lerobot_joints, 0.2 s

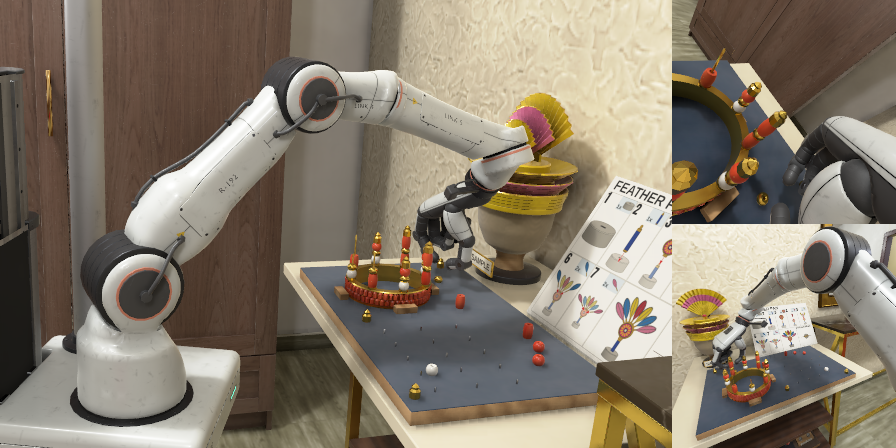R joints -33 38 71 -115 -85 94, 534 472 52, 11 9 -99, -63 78 0, 13, tips 24 43 155, 25 91 156, 9 62 106, -14 57 93, -31 56 84. Torso joints 367. Camera 378 -963 527, -4 96 -27, 100 6 6
{"j1.pos": -33.3, "j2.pos": 38.3, "j3.pos": 70.5, "j4.pos": -115.5, "j5.pos": -85.5, "j6.pos": 93.6, "grip.pos": 9, "thumb_x.pos": 24.2, "thumb_y.pos": 42.6, "thumb_z.pos": 154.8, "index_x.pos": 24.9, "index_y.pos": 90.6, "index_z.pos": 156.2, "middle_x.pos": 9.0, "middle_y.pos": 62.2, "middle_z.pos": 105.7, "ring_x.pos": -14.5, "ring_y.pos": 57.0, "ring_z.pos": 93.5, "little_x.pos": -30.6, "little_y.pos": 55.7, "little_z.pos": 84.3, "t1.pos": 367.0}

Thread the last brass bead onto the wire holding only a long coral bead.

{"j1.pos": -33.3, "j2.pos": 38.2, "j3.pos": 70.9, "j4.pos": -115.5, "j5.pos": -85.2, "j6.pos": 93.3, "grip.pos": 9, "thumb_x.pos": 24.3, "thumb_y.pos": 42.9, "thumb_z.pos": 154.1, "index_x.pos": 24.8, "index_y.pos": 90.6, "index_z.pos": 156.2, "middle_x.pos": 8.9, "middle_y.pos": 62.2, "middle_z.pos": 105.8, "ring_x.pos": -14.6, "ring_y.pos": 57.1, "ring_z.pos": 93.7, "little_x.pos": -30.3, "little_y.pos": 55.6, "little_z.pos": 84.3, "t1.pos": 367.0}
